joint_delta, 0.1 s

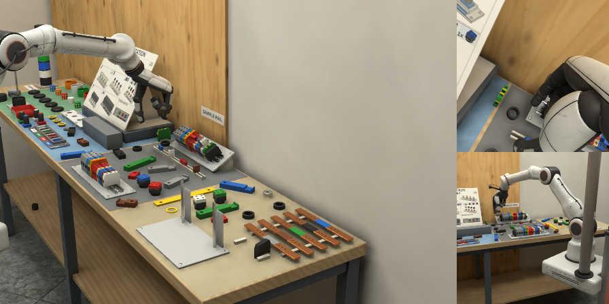R joints 3 39 65 -23 48 16, 858 -36 902, 3 11 -99, 92 -40 -2, 41, tips 21 23 177, 21 109 178, 9 61 105, -14 57 94, -30 55 85. Torso joints 379. Base. Camera -709 -1437 1532, 77 53 -34, 57 -82 0

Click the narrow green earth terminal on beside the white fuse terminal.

R487585371489539500499t500500500i500500500m500500500r500501499l500500500 B500500500
